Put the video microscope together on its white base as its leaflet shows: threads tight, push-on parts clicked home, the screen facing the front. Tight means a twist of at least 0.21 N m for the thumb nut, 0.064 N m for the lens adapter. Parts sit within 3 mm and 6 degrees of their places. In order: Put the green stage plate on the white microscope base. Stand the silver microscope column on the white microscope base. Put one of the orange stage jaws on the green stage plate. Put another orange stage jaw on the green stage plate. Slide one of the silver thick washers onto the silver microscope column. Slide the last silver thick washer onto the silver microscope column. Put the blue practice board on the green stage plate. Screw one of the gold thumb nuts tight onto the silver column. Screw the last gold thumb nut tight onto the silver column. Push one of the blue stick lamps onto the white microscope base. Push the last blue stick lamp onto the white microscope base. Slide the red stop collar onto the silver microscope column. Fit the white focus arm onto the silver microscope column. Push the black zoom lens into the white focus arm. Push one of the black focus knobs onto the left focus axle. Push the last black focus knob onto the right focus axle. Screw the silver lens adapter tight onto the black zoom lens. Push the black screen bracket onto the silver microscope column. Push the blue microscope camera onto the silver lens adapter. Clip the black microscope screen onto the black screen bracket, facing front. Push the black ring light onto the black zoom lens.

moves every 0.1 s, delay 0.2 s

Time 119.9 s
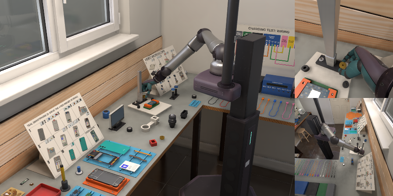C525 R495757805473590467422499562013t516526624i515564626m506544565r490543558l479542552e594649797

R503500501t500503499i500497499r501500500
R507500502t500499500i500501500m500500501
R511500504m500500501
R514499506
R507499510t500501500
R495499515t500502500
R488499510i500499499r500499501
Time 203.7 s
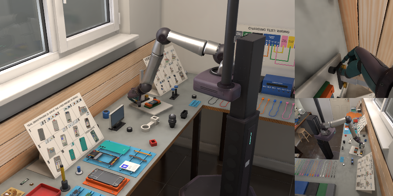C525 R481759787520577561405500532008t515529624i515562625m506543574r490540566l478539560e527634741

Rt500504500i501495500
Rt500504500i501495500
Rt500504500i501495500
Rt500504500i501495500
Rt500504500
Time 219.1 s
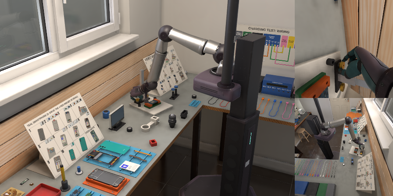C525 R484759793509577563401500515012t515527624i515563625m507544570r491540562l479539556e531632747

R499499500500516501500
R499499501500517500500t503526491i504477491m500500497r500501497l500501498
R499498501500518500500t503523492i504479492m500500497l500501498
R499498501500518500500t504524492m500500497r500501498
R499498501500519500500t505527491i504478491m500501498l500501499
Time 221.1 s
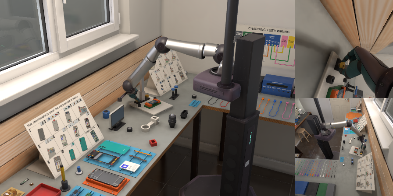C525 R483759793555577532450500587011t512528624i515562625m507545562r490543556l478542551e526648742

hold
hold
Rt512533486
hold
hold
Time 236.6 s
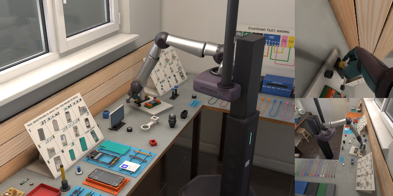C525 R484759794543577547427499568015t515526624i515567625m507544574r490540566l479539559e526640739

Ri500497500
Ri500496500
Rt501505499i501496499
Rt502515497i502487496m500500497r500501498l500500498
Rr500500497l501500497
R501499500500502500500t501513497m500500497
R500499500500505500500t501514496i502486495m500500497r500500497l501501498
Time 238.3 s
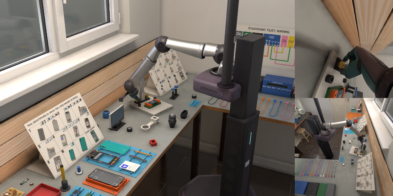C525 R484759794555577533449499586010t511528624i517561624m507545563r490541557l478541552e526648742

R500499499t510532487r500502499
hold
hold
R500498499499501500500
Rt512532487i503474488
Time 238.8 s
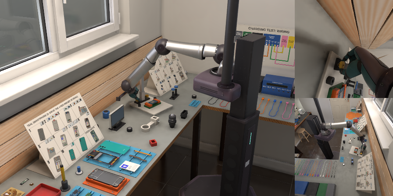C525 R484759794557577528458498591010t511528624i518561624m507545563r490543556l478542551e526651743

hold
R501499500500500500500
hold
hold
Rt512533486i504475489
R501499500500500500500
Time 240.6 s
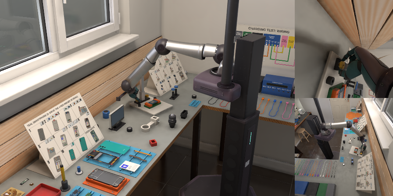C525 R484759794557577529457499590021t514521624i517571626m507544568r490542559l478541554e526651743

Ri499500500m500499504r500499505l500499504
Rm500499503l501499503
Rm500500502r500500502
Rl501500501
Rl500500501
hold
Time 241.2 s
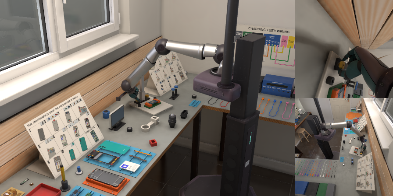C525 R484759794557577528457499590021t515522624i515571626m506544574r490540566l479539560e526650743

hold
R501499499500497500500
R500498498500492500500
R500498497500485500500
R501498497499480501500
R503499497500477501500
R503499498500476500500
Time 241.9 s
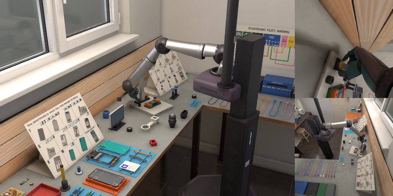C525 R484758794554577535447499585021t515522624i515571626m506544574r490540566l478539560e526646742

R504500498500475500500
R503499498500475500500
R504499497499476500500
R504499498499478500500
R504500498499482500500
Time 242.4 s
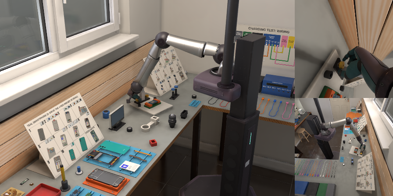C525 R484758794538577552421498561021t515522624i515571626m506544574r490540566l478539560e526638738

R503500499500487500500
R502500499500492500500e500497497
hold
hold
hold
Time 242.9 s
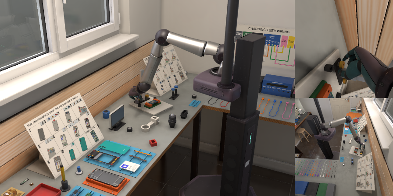C525 R484758794527577558409499542021t515522624i515571626m506544574r490540566l478539560e526635737

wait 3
R501499498
R500498497
R499498497
hold
hold
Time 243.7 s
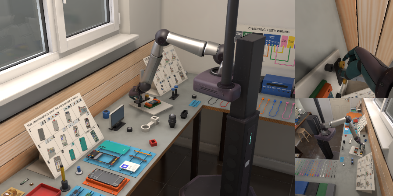C525 R484758793526577558409499542021t515522624i515571626m506544574r490540566l478539560e526635736

hold
hold
Rt500504500i499495500
hold
Rt500504500i500494500
Rt500504500i501494500
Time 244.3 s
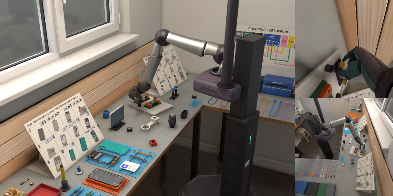C525 R483758793526577558409499542016t515525624i515568626m506544574r490540566l478539560e526635736

Rt500504500i501494500
Rt500504499i500494498
Rt501516495i502482493m500500498r500500498l501500498
R502500500t503528490i505472488m500500497r500500497
R502499500500501500500t504531488i506470486m500500497r500500497l501500497
R501499500500504500500t504531488i506469486m500500497r500500497
R501499500500508500500m500500497r500500497l501500497
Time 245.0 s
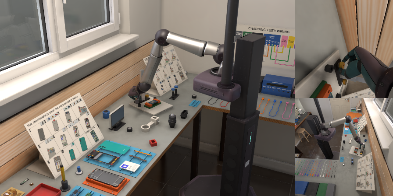C525 R483758793526577558409499542011t515528624i515563625m506544572r490540564l479539558e526635736

R500499500500512501500m500500497r500500497
R500499500500514500500m500500497r500500497l500500498
R500499501500516500500m500500497r500501497l500500498
R501499501500517500500
R501499501500517500500t507532487i505471487m500500497r500501498l500501498
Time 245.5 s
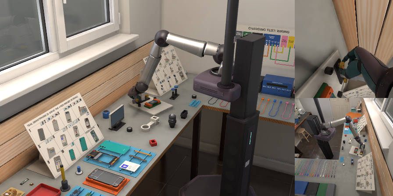C525 R483758793533577554416499554011t513527624i516562625m506544567r490540559l479539554e525637736

R501499501500517500500
R502499501500517499500
R502499501499516499500t510532487m500501498r499501499l500501499
R502499500499515499500
R502499500499513500500
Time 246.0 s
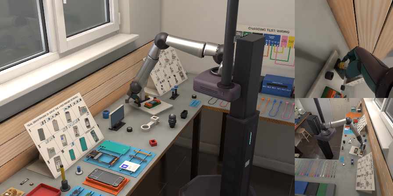C525 R483758793545577545431498572011t511527624i517562625m506544564r491541557l479540552e525642739

R503499500500511500500t512533487r500502499l500501500
R503499500500509499500
hold
hold
hold
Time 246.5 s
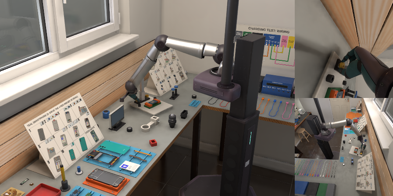C525 R482758792551577538442498582010t516529624i517562625m506545562r490543556l478542551e525645740

hold
R502499500500500500500
hold
hold
hold
R501499500500500500500
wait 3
R501499500
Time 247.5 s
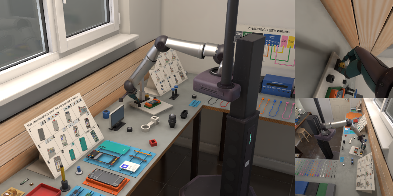C525 R482758792552577537443499582009t517530624i517562625m506545562r490543556l478542551e525645740

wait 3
Rt503524491i503476490
Rt501510497i501491497
Rt500499500i500501500
Rt501497500i501503500
Rt501496500i500504500
Rt500493500i500508500m500499505r500499502l500500502
Rt499495500i499507500m500499506r500498506l501498505
Ri499504500m500500506r500498504l500499503
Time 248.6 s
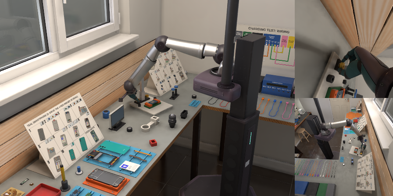C525 R482758792552577537443499582017t517524624i516568625m506545564r490543556l478542552e525645740

Rt499500500m500500506r500498506l501498505
Rm500499505r500499505
Rm500499504
Rr500500502l500500502
hold
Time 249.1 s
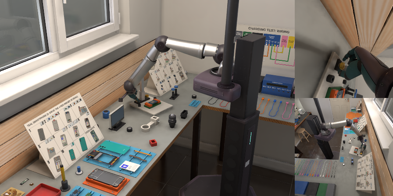C525 R482758792552577537443499582021t516522624i516572625m507543574r490540565l479539559e525645740

Rr500500501
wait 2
R504494501
R506489502500501500500
R506481502
R504476501
R502477500
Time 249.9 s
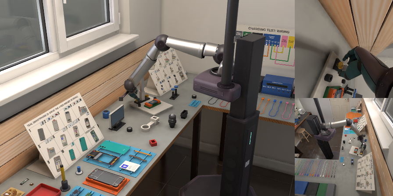C525 R483755793552577537443499582021t516522624i516572625m507543574r490540566l478539560e526642741

R502482500
hold
R501495500
hold
hold
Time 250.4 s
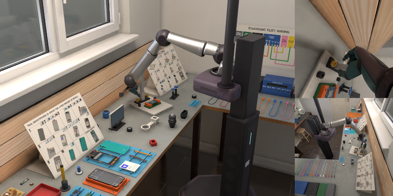C525 R483749793552577536444499583021t516522624i516572625m507543574r490540566l478539560e527637741

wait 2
Rt499496501i500505501m499500504
Rt499486502i502516502m499505523
Rt499475501i505524501m498528544
Rt500473498i506525498m499552543
Rt501481497i506517497m500554524
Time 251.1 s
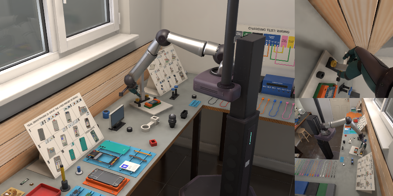C525 R483749793552577536444499583047t515507626i518589628m505550601r490540566l478539560e527637741

Rm503532505
Rt500496499m502515500
hold
hold
R502492500t500505501i500495500m500494499
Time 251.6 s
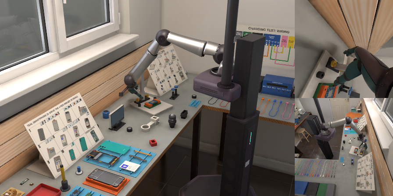C525 R483749793552577536444499583096t515488623i523604625m506605626r490540566l478539560e527637741

R502482500t500512501i500488500m500489499
R502465500500500503500t500515501m500489500
R502452500500499505500t500513500i500494498m500487500
R502440500500499507500t500512500i500491499m500488500e518447496
R503435500499499508500t500506500i500494500m500489500e522444495
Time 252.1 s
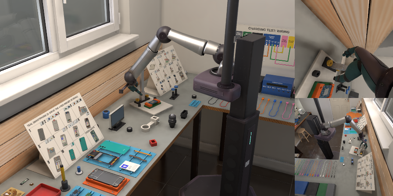C525 R483739793550578537443498582073t515503624i523591625m506592625r490540566l478539560e529628741

R503433500499499508500t500506500i500494500m500495500
R503433500499499508500m500499500
R505433501499499509500t501513499i500493500m500495499r500500498l500500498
R511435503498499509500t500503500i500497500m500497500r500500499l501500500
R526447510497500510500t500497500i501500500m500500501r500500501
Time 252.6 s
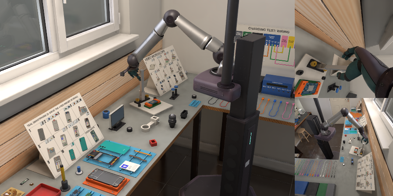C525 R483712793539584537442492581052t515515624i523582625m506581625r490540566l478539559e541604739

R541463516496500511500r500500501l500500501
R553485521496500511500i500501500m500502500
R559502524495500510500t500499500
R561514524495500509500
R561519524494500508500
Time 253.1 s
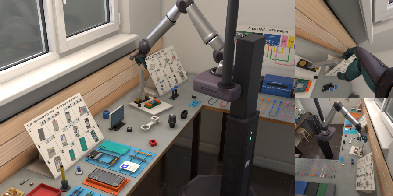C525 R499699799526591533444487581054t515512624i524581625m506581625r490540566l478539560e558587740

R559525522493500508500
R557530521492501507500
R554537519491501507500
R551542518491501507500
R547546517490501508500
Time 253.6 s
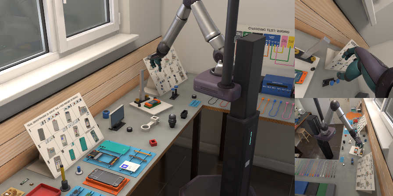C525 R522710809515596523445489583054t515512624i523581625m506582625r490540566l478539560e566586748

R544548515489501508500
R542549516489501508500
R540548515490500507500
R534544515491500507500
R526538513492500506500
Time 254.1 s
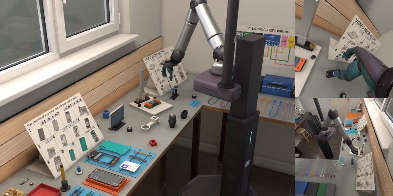C525 R541731816506600508447496585054t515512624i523581625m506582625r490540566l478539560e582598773

R516529509
R507520504
R502511501e508513509
R501505499500501501500e505507505
Re504503502
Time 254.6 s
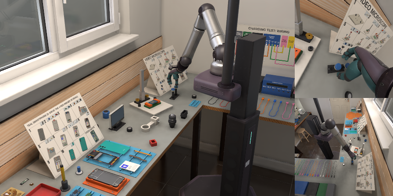C525 R547743819500600500447500585054t515512624i523581625m506582625r490540566l478539560e593609785

hold
R500499499500500500500
hold
hold
hold
R500507499t500512500i500488500m500488500
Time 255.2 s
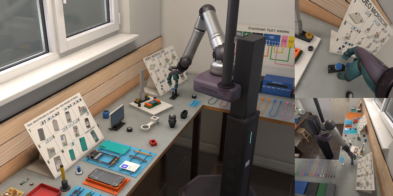C525 R547743819500600500448500585054t515512624i523581625m506582625r490540566l478539560e594610785

R500514498
R501519498t500511500i500488500m500488500
R501517499t500510500i500489500m500488500
R501511499t500509500i500490500m500489500
Ri500495500m500494500
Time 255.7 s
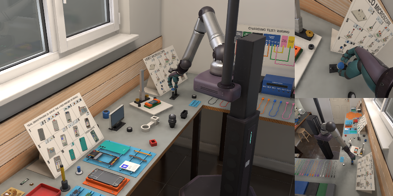C525 R547748819500600500448500585025t515526624i524566625m506566626r490540566l478539560e594614788

Rt500506498i500499499m500498498
Rt502519494i499494498m499493496r500500497l501500498
Rt503529489i498488496m499487494
Rt503530488i498486495m499485493r500500497l501500497
Ri497485494m500483493r500500497
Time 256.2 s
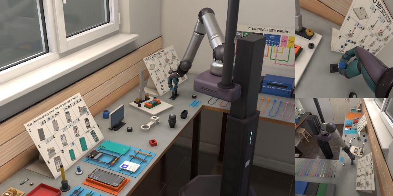C525 R547749819500600500448499585020t516529624i524563625m506564625r490540564l479539558e594615788

Rr500500497l501500497
Rt502529489r500500497
Ri498486495r500500497l500500498
Rl500500498
hold
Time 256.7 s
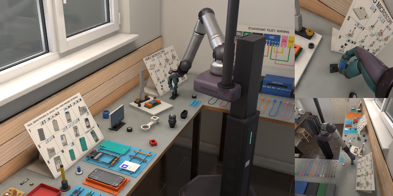C525 R547749819500600501448499585019t516529624i524562625m507563625r490540559l479539554e594615788

R501497499m498484493r500501498l500501498
R501490499
R498477497
R494461493r499501499l500501499
R485452486
R474453477
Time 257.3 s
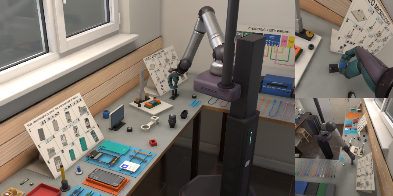C525 R546743818500600500448500585019t516529624i524562625m505563625r490541557l479540551e593609785

R464461468r500502499l500501500e464464461
R458472461500501500500e458473462
R454484456e454483466
R453494454e453493469
R453501454500501500500e453500472
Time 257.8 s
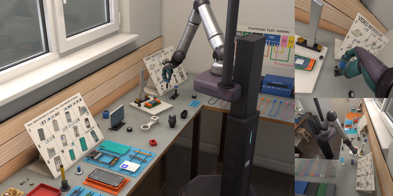C525 R532728805500600500449500586019t516529624i524562625m505563625r490543556l478542551e579595769

R453505454e454505473
R452507455500501499500e455508472
R451507456
R449507460500501500500
R446506466
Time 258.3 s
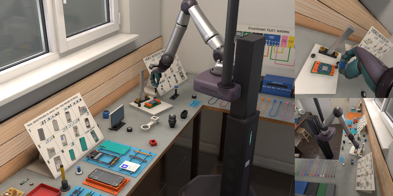C525 R511730786500600500450500586019t516529624i524562625m505563625r490543556l478542551e560597757

R446507479
R451508493
R463509503
R479511505
R491510503
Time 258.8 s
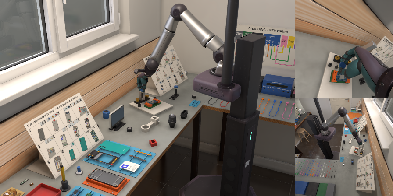C525 R489734778500600500450500587019t516529624i524562625m505563625r490543556l478542551e547604749

hold
hold
hold
hold
hold
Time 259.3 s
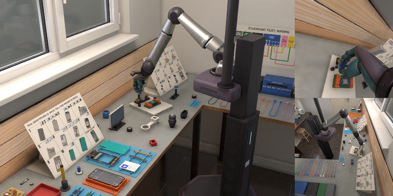C525 R487736779500600500450500587019t516529624i524562625m505563625r490543556l478542551e545607750

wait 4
R501501500
R502503500
R502505500
R502505501500500499500t501530488i497486495
R502505501
R502505500
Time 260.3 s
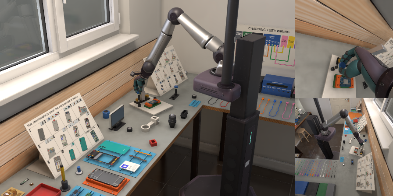C525 R487738779500600500450500587019t515529624i524562625m505563625r490543556l478542551e544608750

R502505500
R502505500
R502505500
R502505500
R502505500
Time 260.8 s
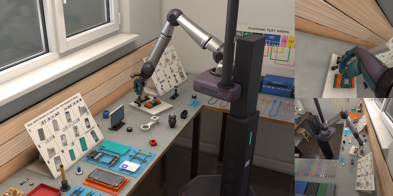C525 R487740779501600500450500587019t515529624i523562625m505564625r490543556l478542551e543610751

R501505500
R501505500
R501505500
R501505500
R501505500
